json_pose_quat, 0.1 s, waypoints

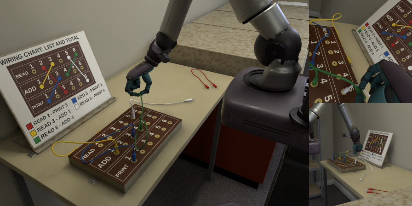R 490 55 132, -6 7 -100, 75 67 0, 1, tips 18 34 106, 19 56 108, 6 45 63, -10 43 56, -22 42 51. Base. Camera 4 734 612, 44 -73 -52, -85 -52 0
{"arm": {"position": [0.490, 0.055, 0.132], "rotation": [0.041, -0.408, -0.912, -0.021], "gripper": 0.001, "thumb": [0.018, 0.034, 0.106], "index": [0.019, 0.056, 0.108], "middle": [0.006, 0.045, 0.063], "ring": [-0.010, 0.043, 0.056], "little": [-0.022, 0.042, 0.051]}, "base": [0.000, 0.000, 0.000]}

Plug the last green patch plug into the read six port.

{"arm": {"position": [0.499, 0.039, 0.131], "rotation": [0.137, -0.428, -0.891, -0.067], "gripper": 0.000, "thumb": [0.019, 0.045, 0.100], "index": [0.020, 0.046, 0.102], "ring": [-0.010, 0.044, 0.056], "little": [-0.022, 0.042, 0.050]}}
